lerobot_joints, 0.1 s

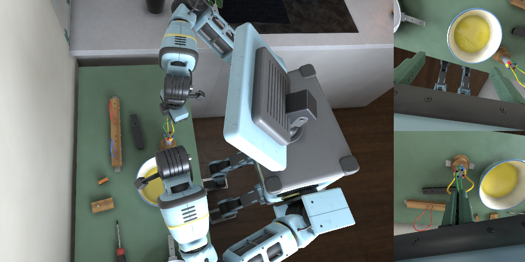R joints 145 44 -104 124 -65 85 61, 370 -172 1105, 1 0 -100, -25 97 0, 2. L joints 117 19 -69 101 -80 111 -96, 428 57 1141, 0 0 -100, 0 -100 0, 110. Torso joints 450. Base. Camera 503 243 1987, -22 -36 -91, -96 22 14
{"right_j1.pos": 145.4, "right_j2.pos": 44.3, "right_j3.pos": -104.1, "right_j4.pos": 124.4, "right_j5.pos": -64.8, "right_j6.pos": 85.4, "right_j7.pos": 61.3, "right_grip.pos": 2, "left_j1.pos": 117.2, "left_j2.pos": 19.5, "left_j3.pos": -68.6, "left_j4.pos": 100.6, "left_j5.pos": -79.7, "left_j6.pos": 111.5, "left_j7.pos": -95.9, "left_grip.pos": 100, "t1.pos": 450.1, "forward.pos": 0.0, "left.pos": 0.0, "turn_left.pos": 0.0}

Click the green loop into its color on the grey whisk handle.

{"right_j1.pos": 144.9, "right_j2.pos": 44.3, "right_j3.pos": -104.4, "right_j4.pos": 124.7, "right_j5.pos": -65.5, "right_j6.pos": 84.9, "right_j7.pos": 61.5, "right_grip.pos": 0, "left_j1.pos": 117.2, "left_j2.pos": 19.5, "left_j3.pos": -68.6, "left_j4.pos": 100.6, "left_j5.pos": -79.7, "left_j6.pos": 111.5, "left_j7.pos": -95.9, "left_grip.pos": 100, "t1.pos": 450.1, "forward.pos": -0.2, "left.pos": -0.2, "turn_left.pos": 0.0}
